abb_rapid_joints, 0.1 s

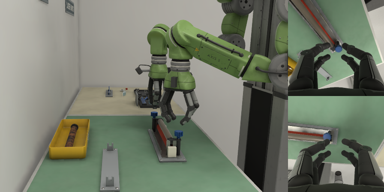R joints -8 -54 51 106 134 129 -132, 273 -173 122, 0 0 -100, 7 -100 0, 29, tips 18 -23 146, 18 23 146, -18 23 146, -18 -23 146. L joints -31 -29 19 123 120 148 110, 266 86 125, 0 0 -100, -76 65 0, 29, tips 18 23 146, 18 -23 147, -18 -23 147, -18 23 147. Torso joints 825. Base. Camera 543 993 377, -18 -96 -19, -98 18 2
T_ROB_R: MoveAbsJ [-7.5,-54.3,50.9,105.8,133.7,128.6,-132.4], vmax, fine, tool0;
T_ROB_R: g_MoveTo 29.5;
T_ROB_R: Set_thumb [18.4,-22.7,146.3];
T_ROB_R: Set_index [18.4,22.8,146.3];
T_ROB_R: Set_middle [-18.4,22.7,146.4];
T_ROB_R: Set_ring [-18.4,-22.7,146.3];
T_ROB_L: MoveAbsJ [-30.5,-29.5,18.7,123.3,120.4,147.7,110.5], vmax, fine, tool0;
T_ROB_L: g_MoveTo 29.2;
T_ROB_L: Set_thumb [18.3,22.6,146.1];
T_ROB_L: Set_index [18.4,-22.6,146.8];
T_ROB_L: Set_middle [-18.4,-23.3,146.7];
T_ROB_L: Set_ring [-18.4,23.3,147.0];
Set_torso [824.9];
Set_base [0.0,0.0,0.0];

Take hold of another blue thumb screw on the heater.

T_ROB_R: MoveAbsJ [-10.7,-54.8,53.4,102.2,135.3,125.9,-152.1], vmax, fine, tool0;
T_ROB_R: Set_thumb [18.4,-22.8,146.3];
T_ROB_R: Set_middle [-18.4,22.8,146.4];
T_ROB_R: Set_ring [-18.4,-21.9,146.2];
T_ROB_L: MoveAbsJ [-25.9,-29.0,13.7,127.2,120.6,146.9,132.8], vmax, fine, tool0;
T_ROB_L: g_MoveTo 28.6;
T_ROB_L: Set_thumb [18.3,22.2,146.1];
T_ROB_L: Set_index [18.4,-22.5,146.9];
T_ROB_L: Set_middle [-18.4,-23.4,146.6];
T_ROB_L: Set_ring [-18.4,23.2,147.0];
Set_base [-0.1,0.2,0.0];
